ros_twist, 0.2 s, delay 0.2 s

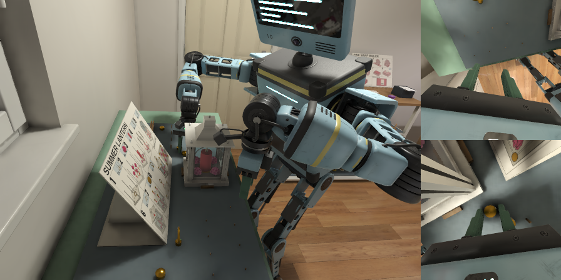R 440 -202 893, 16 21 -96, 80 -60 0, 33. L 483 279 1092, 0 0 -100, -76 -65 0, 47. Base. Camera 827 648 1514, -45 -73 -51, -88 47 8

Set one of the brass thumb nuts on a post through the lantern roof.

right_twist: {linear: {x: 0.000, y: 0.000, z: 0.009}, angular: {x: 0.00, y: 0.00, z: 0.00}}
right_gripper: {position: 0.013}
left_twist: {linear: {x: 0.000, y: 0.000, z: 0.000}, angular: {x: 0.00, y: 0.00, z: 0.00}}
left_gripper: {position: 0.047}
cmd_vel: {linear: {x: 0.000, y: 0.000}, angular: {z: 0.00}}
